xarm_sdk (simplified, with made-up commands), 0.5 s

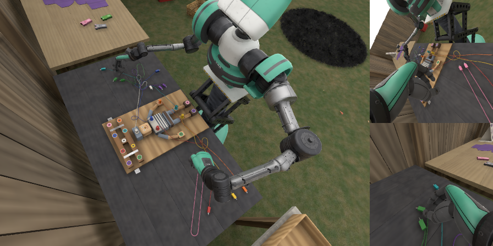R 494 -443 29, 56 28 -78, 44 -90 0, 9, tips 21 30 125, 21 63 126, 5 45 116, -9 33 67, -20 34 60. L 461 336 222, 17 -11 -98, 52 86 0, 9, tips 21 -30 124, 21 -63 125, 5 -44 116, -9 -33 67, -20 -34 60. Base. Camera 671 409 928, -34 -33 -88, -83 55 12
right.set_servo_cartesian([493.9, -442.8, 28.9, -179.7, -38.8, 26.0])
right.set_gripper_position(76)
right.move_thumb(21.4, 30.3, 125.1)
right.move_index(20.8, 63.1, 125.7)
right.move_middle(4.7, 44.7, 116.2)
right.move_ring(-9.1, 32.6, 66.8)
right.move_little(-19.7, 34.0, 60.2)
left.set_servo_cartesian([460.7, 336.2, 221.8, -179.8, 11.8, 148.9])
left.set_gripper_position(79)
left.move_thumb(21.5, -30.0, 124.5)
left.move_index(21.0, -63.4, 125.0)
left.move_middle(4.5, -44.3, 115.9)
left.move_ring(-8.9, -32.9, 66.8)
left.move_little(-19.7, -34.5, 60.2)
base.move(0.0, 0.0, 0.0)

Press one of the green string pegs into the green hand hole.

right.set_servo_cartesian([505.4, -437.2, 8.6, -179.7, -38.8, 26.1])
right.set_gripper_position(79)
right.move_thumb(21.3, 30.3, 125.1)
right.move_index(20.8, 63.0, 125.7)
right.move_middle(5.2, 44.9, 116.9)
right.move_ring(-9.4, 32.5, 66.8)
right.move_little(-19.1, 34.2, 60.2)
left.set_servo_cartesian([460.9, 336.2, 221.7, -179.8, 11.8, 148.9])
left.set_gripper_position(82)
left.move_thumb(21.8, -29.6, 124.4)
left.move_index(21.0, -63.5, 125.0)
left.move_middle(4.5, -44.4, 115.9)
left.move_ring(-8.8, -32.9, 67.5)
left.move_little(-19.1, -34.5, 60.2)
